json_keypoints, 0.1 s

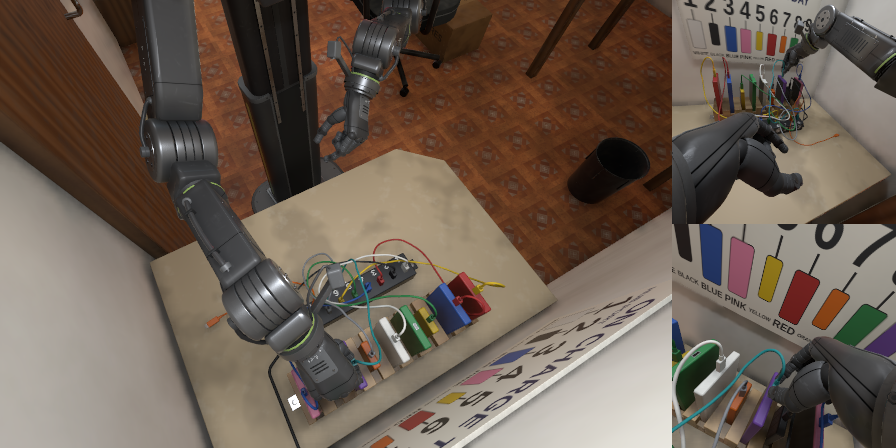R 654 -296 197, 5 31 -95, 99 -13 1, 1, tips 16 29 104, 15 48 105, 6 38 53, -8 36 47, -19 35 42. L 313 -116 205, -19 -73 -66, -98 17 10, 19, tips 12 -17 105, 13 -61 105, 6 -37 62, -8 -34 56, -18 -32 50. Base. Camera 671 -340 759, -35 25 -90, 57 82 1
{"right": {"points": [648.1, -332.5, 311.2, 643.6, -294.4, 197.0, 664.7, -297.1, 197.2], "thumb": [15.8, 29.2, 104.0], "index": [15.0, 48.1, 105.3], "middle": [5.7, 38.1, 53.0], "ring": [-8.3, 36.4, 47.1], "little": [-18.6, 35.4, 42.4]}, "left": {"points": [336.4, -29.0, 283.7, 294.5, -113.0, 206.5, 332.4, -119.5, 202.6], "thumb": [12.4, -17.5, 104.6], "index": [12.5, -60.7, 105.4], "middle": [5.6, -36.8, 62.1], "ring": [-8.4, -34.0, 55.8], "little": [-18.3, -32.5, 49.6]}, "base": [0.0, 0.0, 0.000]}

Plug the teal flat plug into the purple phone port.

{"right": {"points": [648.0, -332.3, 310.1, 643.9, -294.3, 195.9, 663.7, -296.9, 196.1], "thumb": [15.8, 47.2, 97.0], "index": [16.4, 30.9, 97.1], "middle": [5.6, 38.1, 53.1], "ring": [-8.4, 35.7, 46.9], "little": [-18.3, 35.5, 42.3]}, "left": {"points": [336.7, -29.2, 283.7, 294.8, -113.2, 206.4, 332.7, -119.6, 202.6], "thumb": [12.3, -17.9, 104.6], "index": [12.5, -60.4, 105.4], "middle": [5.5, -36.5, 61.9], "ring": [-8.4, -34.1, 55.9], "little": [-17.3, -32.7, 48.8]}, "base": [0.1, -0.1, 0.000]}
